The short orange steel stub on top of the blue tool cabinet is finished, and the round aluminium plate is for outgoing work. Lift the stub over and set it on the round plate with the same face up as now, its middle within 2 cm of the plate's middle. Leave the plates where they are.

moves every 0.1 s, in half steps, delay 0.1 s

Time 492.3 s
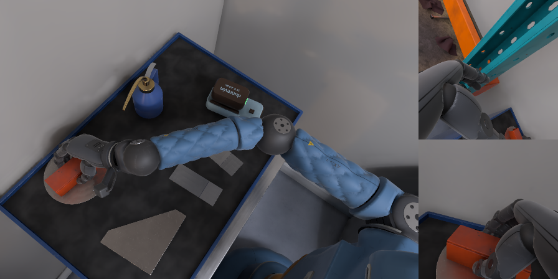C565 R440676305454586478427477564037t517518624i526573625m506571624r485570621e556649322 L483603210461533586578463550096t517513622i529394624m506393625r482393621e522609112

Rt500499500m500501500r500501500
R504494499t500499500i500501500m500501500r500502500
R504490499t500498500i500502500m500502500r500502500
R504482499t500495500i500505500m500505500r500505500
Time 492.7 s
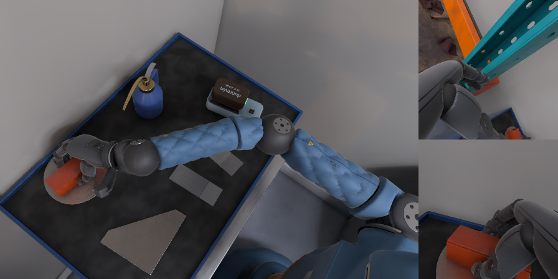C565 R440676305455586478427478564042t517515624i526575625m506573625r485572621e556649322 L483603210461533586578463550096t517513622i529394624m506393625r482393621e522609112

R506474500t500492499i501511499m500511499r499510500
R509460497t500490500i501513500m500514500r499514500
R514448493t500488500i501515500m500516500r499517500e502470499
R523434488t500486500i501515500m500517500r499516500
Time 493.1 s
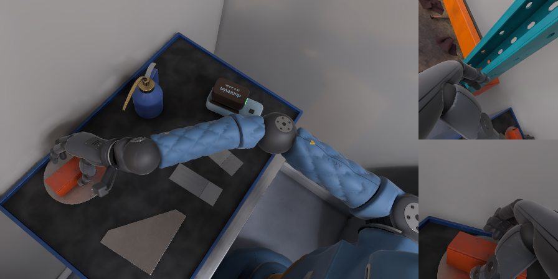C565 R440670304454586478427477564065t517506624i527588625m506587625r484585621e556644322 L483603210461533586578463550096t517513622i529394624m506393625r482393621e522609112

R532426483m500511500r499512500
R545430472i500504500m500505500
R555438464
R560450460i500499500e523466517
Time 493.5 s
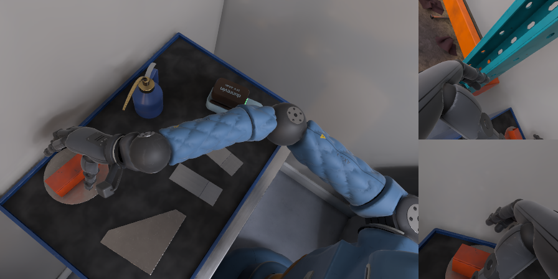C565 R448655299454586478427477564090t517494623i528600625m506600625r483600621e560636326 L483603210461533586578463550096t517513622i529394624m506393625r482393621e523609112

R563458461
R556470466
R546476469
R535482477
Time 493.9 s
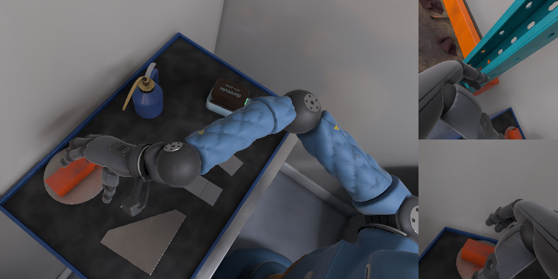C565 R460648291454586478427477564090t517493623i528599625m506600625r483600621e565631329 L483603210461533586578463550096t517513622i529394624m506393625r482393621e522609112

R526488484
R516494492
hold
hold
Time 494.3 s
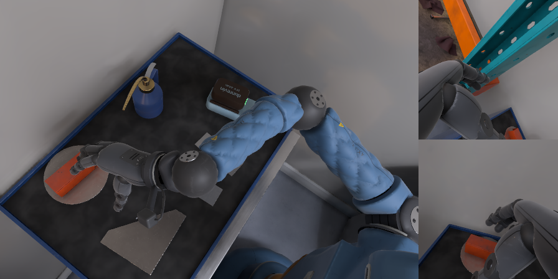C565 R464646288454586478427477564090t517493623i528600625m506600625r483600621e566630330 L483603210461533586578463550096t517513622i529394624m506393625r482393621e522609112

hold
hold
hold
hold
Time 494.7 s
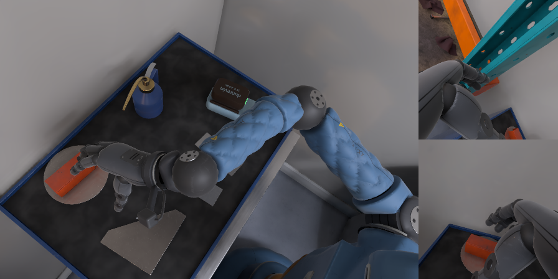C565 R464646288454586478427477564090t517493623i528600625m506600625r483600621e565630329 L483603210461533586578463550096t517513622i529394624m506393625r482393621e522609112

hold
hold
hold
hold
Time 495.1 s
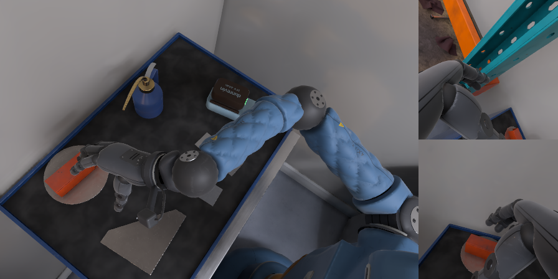C565 R464646288454586478427477564090t517493623i528600625m506600625r483600621e565630329 L483603210461533586578463550096t517513622i529394624m506393625r482393621e522609112

done
